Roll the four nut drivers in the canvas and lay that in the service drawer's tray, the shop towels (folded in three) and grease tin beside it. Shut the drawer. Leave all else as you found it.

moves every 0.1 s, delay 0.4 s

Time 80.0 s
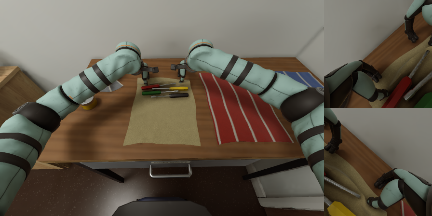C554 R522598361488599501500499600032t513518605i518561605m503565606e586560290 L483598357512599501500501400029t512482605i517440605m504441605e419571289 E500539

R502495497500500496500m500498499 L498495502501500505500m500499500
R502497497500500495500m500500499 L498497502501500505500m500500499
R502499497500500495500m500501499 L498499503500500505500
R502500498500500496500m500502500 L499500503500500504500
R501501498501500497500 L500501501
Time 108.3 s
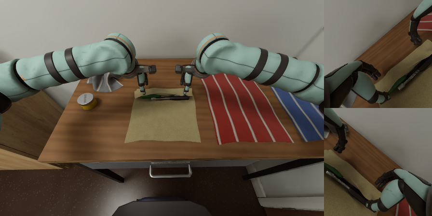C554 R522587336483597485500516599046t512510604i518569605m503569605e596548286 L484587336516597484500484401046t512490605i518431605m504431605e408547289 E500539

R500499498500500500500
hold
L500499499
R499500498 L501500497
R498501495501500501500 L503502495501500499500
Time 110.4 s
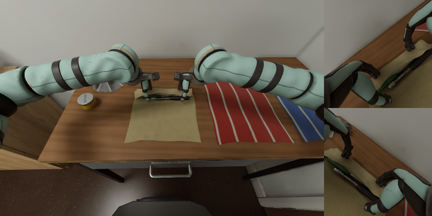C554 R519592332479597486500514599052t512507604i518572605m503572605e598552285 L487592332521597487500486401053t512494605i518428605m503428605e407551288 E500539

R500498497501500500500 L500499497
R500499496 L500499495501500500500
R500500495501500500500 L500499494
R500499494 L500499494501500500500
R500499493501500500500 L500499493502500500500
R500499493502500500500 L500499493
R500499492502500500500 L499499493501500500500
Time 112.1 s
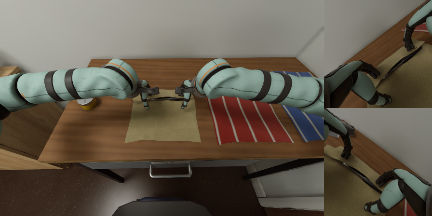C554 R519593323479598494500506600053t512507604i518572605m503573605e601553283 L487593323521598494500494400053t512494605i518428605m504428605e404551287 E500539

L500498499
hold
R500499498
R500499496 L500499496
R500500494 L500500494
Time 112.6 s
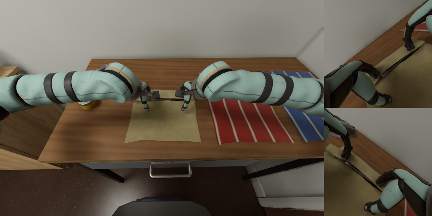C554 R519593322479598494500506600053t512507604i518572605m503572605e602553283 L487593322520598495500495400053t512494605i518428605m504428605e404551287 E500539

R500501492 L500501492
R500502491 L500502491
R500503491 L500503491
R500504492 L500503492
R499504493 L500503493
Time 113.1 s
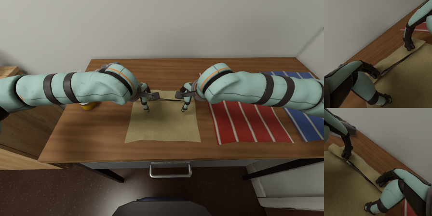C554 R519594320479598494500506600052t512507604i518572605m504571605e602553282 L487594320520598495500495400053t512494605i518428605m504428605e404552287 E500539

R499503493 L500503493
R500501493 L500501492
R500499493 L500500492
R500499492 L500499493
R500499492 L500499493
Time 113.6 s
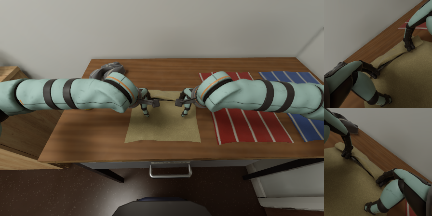C554 R519596316479598494500506600052t512507604i518572605m503572605e602554282 L487596316520598495500495400053t512494605i518428605m504428605e403553286 E500539

R500499493 L500498493
R500498494 L500498494
R500495495 L500496494499500500500
R500493495499500500500 L500493494498500500500
R500490496498500500500 L500490496498500500500
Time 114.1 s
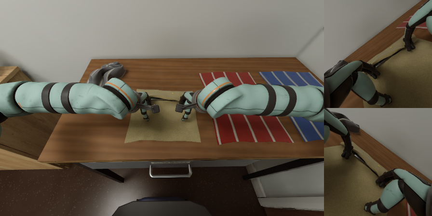C554 R519597313479598494500506600052t512507604i518572605m503572605e603554281 L487597313520598495500495400053t512494605i518428605m504428605e403553286 E500539

R499488497497500500500 L500488497497500500500
R499487500496500499500 L500487501496500500500
R500486504496500499500 L500487505496500500500
R500486509495500500500 L500486509495500500500
R500486512494500501500 L500486512494500500500
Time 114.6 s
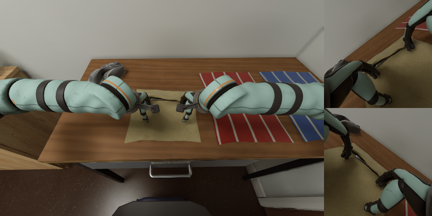C554 R519593311479597491500509600052t512507604i518572605m503572605e603551282 L487593311520598491500491400053t512494605i518428605m504428605e403549286 E500539

R500488514494500500500 L500488514494500500500
R500492514495500500500 L500491514495500500500t501499500
R499495515496500500500 L499495514496500500500
R500497516496500500500t501501500 L499497515496500500500i500501500
R500498517496500500500i500499500m500499500 L500498517496500500500m500501500
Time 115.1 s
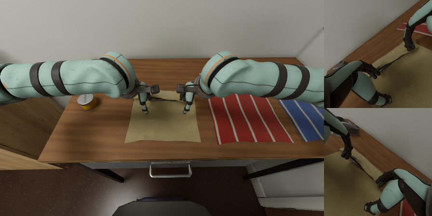C554 R519586317479596481500520598053t512507604i518572605m503572605e601546283 L487587317520596481500480402053t512494605i518428605m504428605e404545287 E500539

R500499518496500500500t500502500i500498500 L500498519496500500500t500499500i500502500m500502500
R500499518497500500500t500505500i500497500m500498500 L500499518497500500500t500496500i500503500
R500499516497500500500t500501500i500499500 L500499516497500500500t500499500i500501500
R500498511m500499500 L500498511
R500498507499500500500 L500498507499500499500
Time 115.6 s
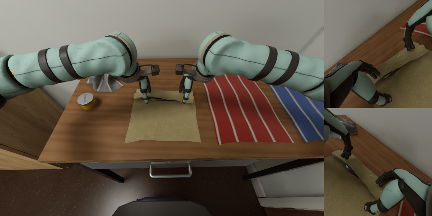C554 R519586326479594473500528596051t513508604i518571605m503571605e598546286 L487586326520594473500473404051t513493604i518429605m504429605e408545289 E500539

hold
hold
R500498499
hold
Rt500499500m500501500 L500499500i500499500
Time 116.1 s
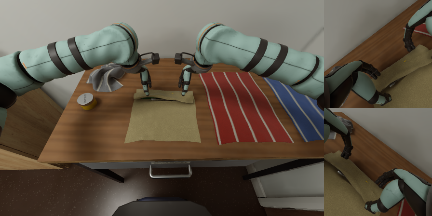C554 R519586331479593469500531595048t513509604i518570605m504570605e595546287 L487586331521593469500469405049t513491604i518430605m504430605e410545290 E500539

R499500500 L501500502500500501500
R499502502500500499500t500498500i500502500m500502500 L501502504t500502500i500498500m500498500
R498504503499500498500t500498500 L502504507499500502500
R497505504499499498500t500498500i500502500m500502500 L503505509499501502500t500503500i500498500m500498500
R498506504t500498500i500502500 L502505508
R499506502499500499500 L502506506499500501500m500499500
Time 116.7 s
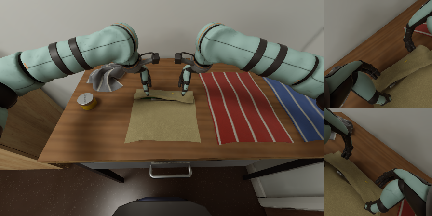C554 R519586332479593469500531595049t513508604i518570605m504571605e594547287 L487586332520593469500469405049t513491605i518429605m504430605e411546290 E500539

R499506500 L501506503
R499506500i499500500 L500506500
R500506499499500500500 L500506499500500500500
R500506499t500501500i500499500 L500506499t500499500i500501500
R500505499 L500505499499500500500m500501500
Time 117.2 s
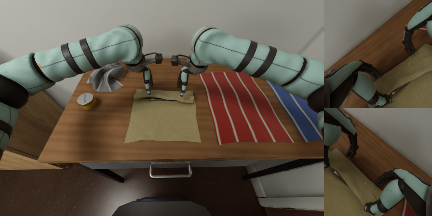C554 R518590334482593467500533594054t512506604i518573605m503573605e591548289 L488590337517593467500466406054t513494605i518427605m504427605e415548292 E500539

R500504499t500502500i500498500m500498500 L500504499t500498500i500502500m500502500
R500502499t500505500i500498500 L499502499t500496500i500503500
R500501499501500500500t500503500 L499501499501500500500t500498500m500502500
R500500498502500500500t500503500 L500500498502500500500t500498500
R500500498502500500500t500506500i500495500m500497500 L500500498503500500500t500494500i500504500m500503500
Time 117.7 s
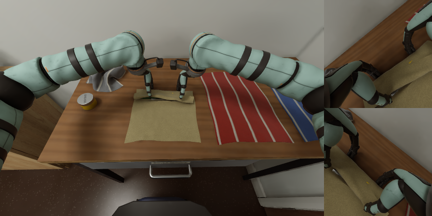C554 R518594334482592466500534594054t512506604i518572605m503573605e591551289 L488594337517592466500465406053t513494605i518428605m504427605e416550292 E500539

R500500498502500500500t500502500i500496500m500496500 L500500498503500500500t499500500i500501500m500501500
R500500498502500500500t500503500i500497500m500498500 L500500498503500500500t500496500i500503500m500502500
R500499498502500500500t500500501i500498500m500498500 Lt500492499i500506499m500504499
R500499498502500500500t500502500 Lt501489498i500508499
Rt500506499i500495499m500498499 Lt501490498i500507499m500505499
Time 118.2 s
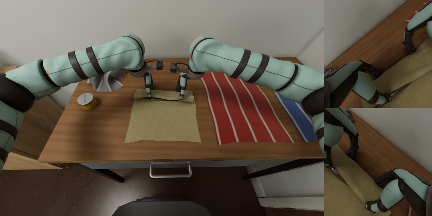C554 R518595334482593468500532595045t513512604i518569605m504570605e592551288 L488595337517593469500468405045t513489605i518432605m504430605e415551291 E500539

Rt501511498i500493499m500496499 L500498498501500500500t500495499m500504500
Rt500508499 Lt500499500i500502500
Rt500503500i500497500 L500499499t499502501
Rm500498500 Li500500501
Rm500499501 Lt500502501
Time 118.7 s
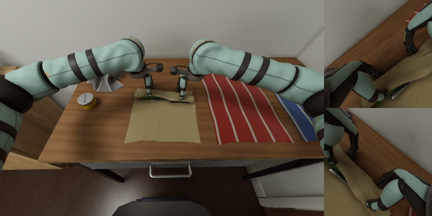C554 R518596334482594471500529596037t513516604i518565605m504566605e592552288 L488596337517594471500470404029t513479603i518440604m504435604e414551291 E500539

Rt500499501m500499501 Lm500501501
Rt500499500
Rm500499500
Rm500499500 Lm500501500
Rt500499500
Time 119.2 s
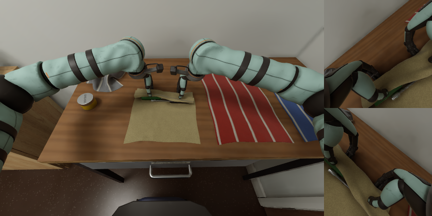C554 R518596334482594471500529596029t513520604i518561605m504563605e592552288 L488596337517594471500471404029t513481604i518440605m504438605e414551291 E500539

R500498499 Lt500501500
R500497499t500496500i500503500m500502500 L499497499t500504500i500497500m500498500
R500495499499500499500t500493500i500505500m500504500 L499495499499500501500t500506500i500494500m500496500
R500493499t500490500i500509500m500508500 L499493498t500509500i500490500m500492500
R501493499t500494500i500504500m500504500 L500493498499501501500t500505500i500495500m500496500
R501493499499499499500t500494500i500506500m500505500 L500493498t500506500i500494500m500494500
R501493497500499499500i500503500 L499492498501500501500i500497500m500497500
R501492495503500498500 L498492496503500502500
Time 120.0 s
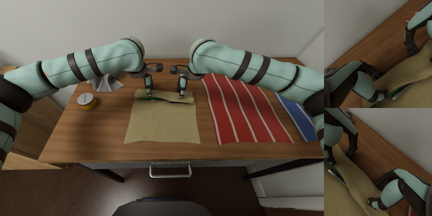C554 R518595334483594470500530595036t513515604i518564605m504565605e592551288 L488595337516594471501470405036t513485604i518436605m504436605e414550291 E500539

R501492494505500498500t500500501i500500501m500501500 L498493493505501502500t500501500i499500500m500500499
R501493492506499498500m500499500 L498493492506501502500i500501500m500501500
R501496492506499498500t500501500i500498500 L499495492505500502500t500499500
R501499493504500498500t500501500 L500498493504500502500m500501500
R500501494503500499500i500500499 L500501493503501501500t500497500i500501500
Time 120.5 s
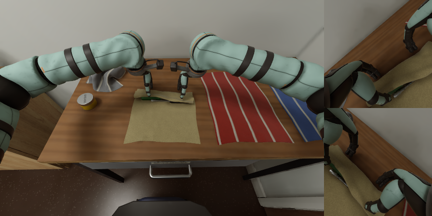C554 R519591333486595473500527596050t513508604i518571605m504571605e593548288 L487591335513596474500474404049t513492604i518430605m504429605e414548291 E500539

R500502493503499499500t500505500i500498500m500498500 L499502494503501501500t500493500i500504500m500502500
R500502494502500499500t500502500i500499500 L499502494502500501500t500498500i500501500m500501500
R500501495t500503500i500497500 L500502495t500495500i500504500m500503500
R500501497501500500500t500499500i500499500 L500501497501500500500t500502500i500499500m500501500
hold
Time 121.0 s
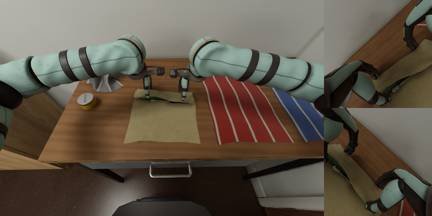C554 R520591330489597481500519598047t513510605i518569605m504570605e595548287 L487591332511598481500481402047t513490604i518431605m504431605e412547290 E500539

Ri500501500 Li500499500
R500498499
hold
L500499498
R500499499 L500500498
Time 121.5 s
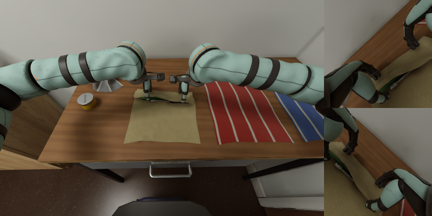C554 R520592329489598483500517598044t513511605i518568605m504568605e595548287 L487593331510598483500483402043t513489604i518433605m504433605e411548290 E500539

L500501499
L500501499
R500499498 L500501498
Lm500498501
R500499498 L500500497
R499499498 L500500496
R500499497 L500500495
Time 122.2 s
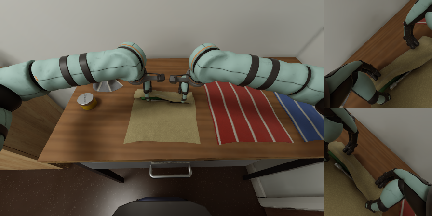C554 R520593329489598483500517598044t513511605i518568605m504568605e595549287 L487593331510598483500483401043t513489604i518433605m504434605e411548290 E500539

R500498497 L500500494
R500498496 L500500493m499498501
R500499496 L500499493
R500499495 L500497493m500501500
R500498495 L500498493
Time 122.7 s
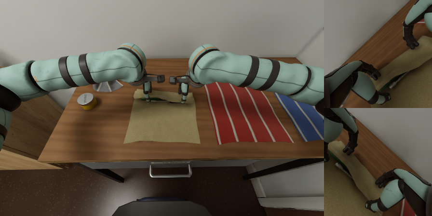C554 R520593328489598483500517598044t513511605i518568605m504568605e595549287 L487593330510598483500483401043t513489604i518433605m504433605e411548290 E500539

R500498496 L500499493
R499499496 L500500493
R499499496 L500499494
R500498496 L499498495
L500498496
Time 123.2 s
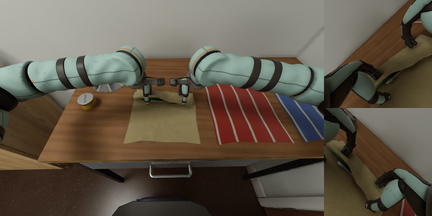C554 R520593326489598483500517598044t513511605i518568605m504568605e596548286 L487593326510598483500483401044t513489604i518433605m503432606e410547290 E500539

R500499498 L500499497
L500499497
hold
Lm500500499
hold
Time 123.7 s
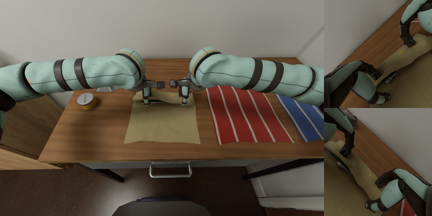C554 R520593325489598483500517598044t513511605i518568605m504568605e596548286 L487594324510598483500483401044t513489604i518433605m503432606e409547290 E500539

hold
hold
hold
R500498498 L500497498
R500497497 L500496497
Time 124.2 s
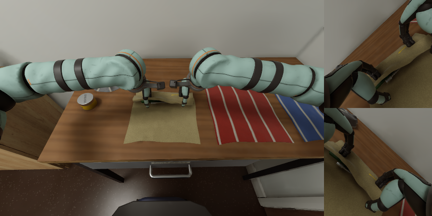C554 R520593325489598483500518598044t513511605i518568605m504568605e596548286 L487594324510598483500483402044t513489604i518433605m503432605e409547289 E500539

R500497497 L500496496
R500498497 L500496495
R500498497 L500497494
R500498497 L500498494
R500498496 L500498494
R500499496 L500498493
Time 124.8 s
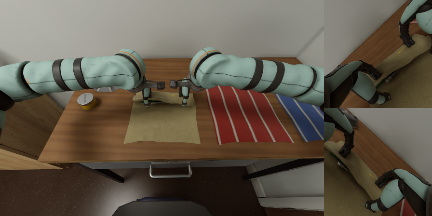C554 R520593324489598483500517598044t513511605i518568605m504568605e596548286 L487593323510598483500483401044t513489604i518433605m503432605e409546289 E500539

R499499496 L500498493
R499498496 L500499493
R500498497 L500499493
R500499497 L500498494
R500499497 L500498495
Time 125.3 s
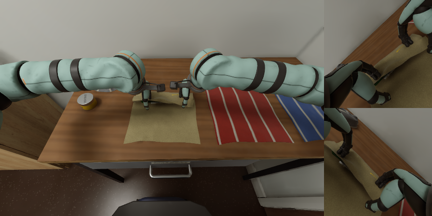C554 R520593323489598483500517598044t513511605i518568605m504568605e597547286 L487592320510598483500483401044t513489604i518433605m503432605e409545289 E500539

R500498497 L500499495
R500498497 L500499496
L499498497
hold
hold
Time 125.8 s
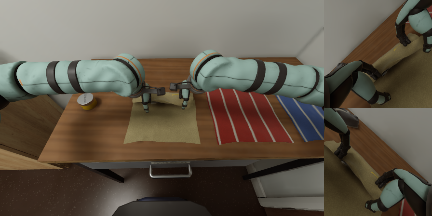C554 R520593322489598483500517598044t513511605i518568605m504568605e597547286 L487592317510598483500483401044t513489604i518433605m503432605e408545289 E500539

hold
R500496499 L501496499
R500494499 L501493499
R501493500 L500491500
R502493501t500499500i500501500m500501500 L500492501
R501494502 L501495504
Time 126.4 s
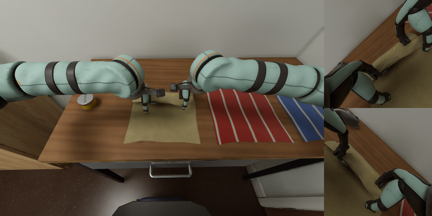C554 R520592321489598483500518598044t513511605i518568605m504568605e597547286 L487592317510598483500483402044t513489604i518433605m503432605e408544289 E500539

R501495503500500502500t500497500i500502500m500503500 L501497508500500499500
R502495504500501503500i500502500 L502498512500500498500
R502496505500501503500t500497500i500502500 L504499514500500498500
R501497505501500503500i500503500m500502500 L504499513500499498500
R501498505501500503500t500497500m500502500 L503499511
